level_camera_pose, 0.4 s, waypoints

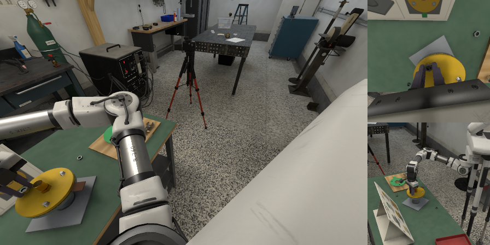R -498 441 169, 1 100 0, 19 0 98, 19. Base. Camera 575, 0 68 73, 100 0 0
R375610292501600500519500598019 B500500500

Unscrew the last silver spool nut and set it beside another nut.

R375610292501600500429501570016
